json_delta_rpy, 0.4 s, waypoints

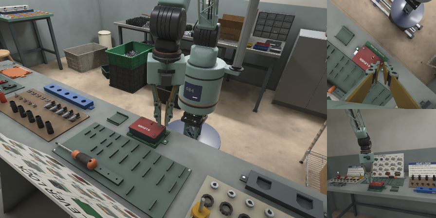R 718 121 934, 0 0 -100, -55 84 0, 14. Base. Camera 1242 420 1386, -72 -41 -56, -52 85 5

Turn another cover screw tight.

{"arm": {"position": {"x": 7.1, "y": -0.4, "z": -0.4}, "rotation": {"roll": 0.0, "pitch": 0.1, "yaw": 36.0}}, "base": {"forward": -0.1, "left": 0.5, "turn_left": 0.0}}
